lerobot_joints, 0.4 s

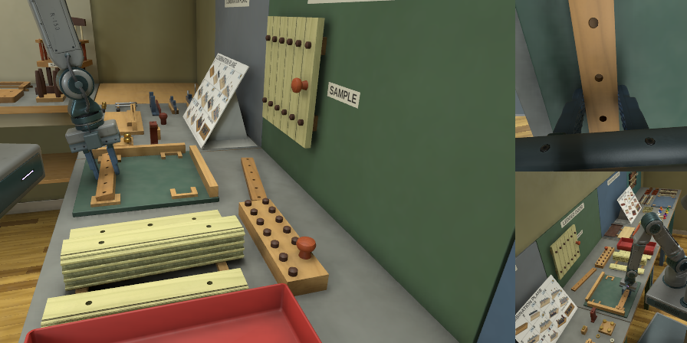R joints -58 27 -14 144 18 0 -75, 312 222 842, 19 4 -98, 96 21 20, 36. Torso joints 525. Base. Camera 582 -661 1212, 11 92 -38, 99 -10 5
{"j1.pos": -58.3, "j2.pos": 27.1, "j3.pos": -14.0, "j4.pos": 144.1, "j5.pos": 18.4, "j6.pos": 0.1, "j7.pos": -74.7, "grip.pos": 32, "t1.pos": 525.4, "forward.pos": 0.0, "left.pos": 0.0, "turn_left.pos": 0.0}

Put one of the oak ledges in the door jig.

{"j1.pos": -52.1, "j2.pos": 27.5, "j3.pos": -10.0, "j4.pos": 140.9, "j5.pos": 17.2, "j6.pos": 7.3, "j7.pos": -76.4, "grip.pos": 20, "t1.pos": 525.4, "forward.pos": 0.0, "left.pos": 0.0, "turn_left.pos": 0.0}
